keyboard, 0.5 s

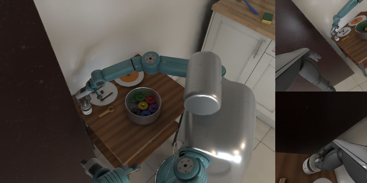R -301 1039 710, 0 100 0, -100 0 -9, 6, tips 15 35 124, 24 56 126, 7 56 125. L -129 778 229, 0 100 0, 75 0 -66, 96, tips 15 12 123, 21 -106 124, 4 -106 125. Base. Camera 1116, 0 79 61, 100 0 0

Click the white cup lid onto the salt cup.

R> a1 f24 w2 j2 x6
